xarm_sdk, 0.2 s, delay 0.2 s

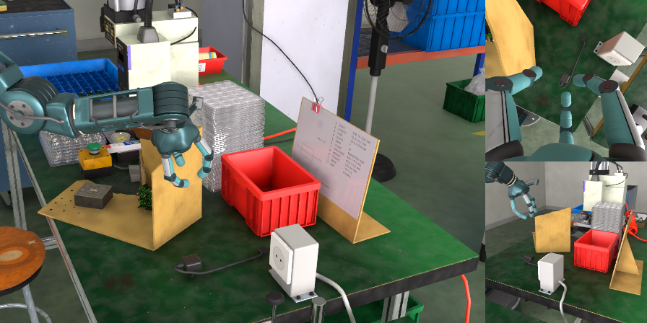R 599 -190 249, 36 14 -92, 5 -99 -13, 47, tips 0 -52 152, 19 11 152, -19 11 152. Camera 142 -1334 885, 40 80 -44, 90 -44 3
arm.set_servo_cartesian([598.7, -189.6, 248.9, -172.2, -21.1, 0.2])
arm.set_gripper_position(271)
arm.move_thumb(0.0, -51.8, 152.2)
arm.move_index(19.0, 11.0, 152.4)
arm.move_middle(-19.0, 11.0, 152.4)

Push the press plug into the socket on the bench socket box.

arm.set_servo_cartesian([586.0, -217.3, 236.1, -175.2, -22.0, -0.2])
arm.set_gripper_position(270)
arm.move_thumb(0.0, -52.0, 151.9)
arm.move_index(19.4, 11.2, 153.0)
arm.move_middle(-19.4, 11.2, 153.0)
